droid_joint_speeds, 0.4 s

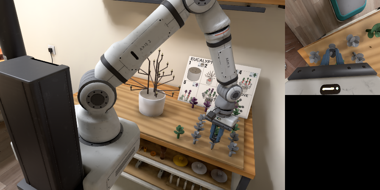R joints 52 39 114 -1 27 -32, 352 -383 935, -1 0 -100, 34 94 0, 19. Torso joints 613. Base. Camera -368 -353 1466, 80 36 -48, 44 -90 5

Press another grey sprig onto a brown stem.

[-0.22, -0.27, -0.03, 0.03, 0.32, 0.12, 1.00, 0.000, 0.000, 0.000, 0.000]
